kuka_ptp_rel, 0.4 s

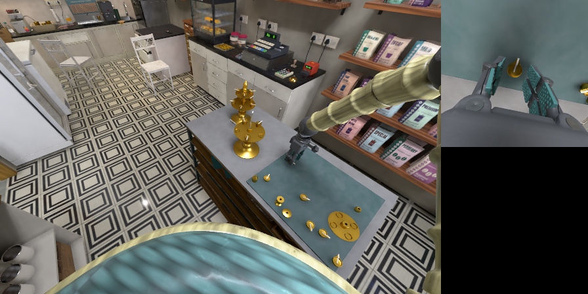R joints 116 5 17 89 146 33 156, 805 -119 919, 0 0 -100, -84 54 0, 47. Torso joints 795. Base. Camera 124 31 1642, 62 26 -74, 39 -92 0

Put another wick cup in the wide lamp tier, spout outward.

PTP_REL {A1 -0.45, A2 0.03, A3 0.04, A4 -0.30, A5 0.08, A6 -0.07, A7 0.05}
